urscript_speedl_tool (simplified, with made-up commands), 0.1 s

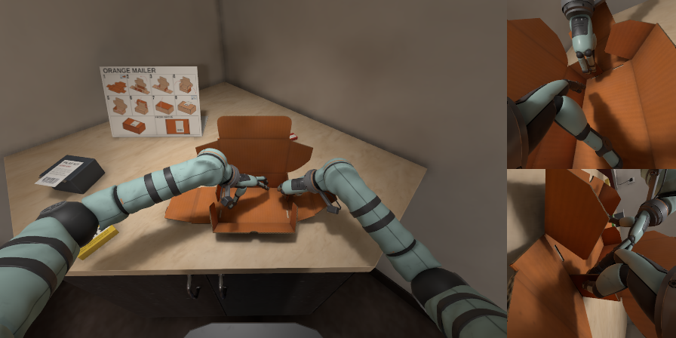R 112 508 405, -1 89 46, -100 -3 4, 0, tips 12 33 103, 17 42 105, 5 43 105. L -12 501 379, 3 100 -2, -83 1 -55, 81, tips 14 30 91, 17 -107 95, 3 -107 93. Base. Head 0 41. Camera 541, 0 70 71, 100 0 0

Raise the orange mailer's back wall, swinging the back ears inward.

right: speedl(in_tool([0.019, -0.005, -0.001, 0.00, -0.10, 0.09]), a=5)
right: rq_move(255)
right: set_thumb([0.000, 0.000, 0.000])
right: set_index([0.000, 0.000, 0.000])
right: set_middle([0.000, 0.000, 0.000])
left: speedl(in_tool([-0.004, 0.024, -0.122, 0.18, 0.36, -0.61]), a=5)
left: rq_move(0)
left: set_thumb([0.001, -0.001, 0.009])
left: set_index([0.000, 0.000, 0.000])
left: set_middle([0.000, 0.000, 0.000])
set_base([0.000, 0.000, 0.00])
set_head([0.00, 0.00])
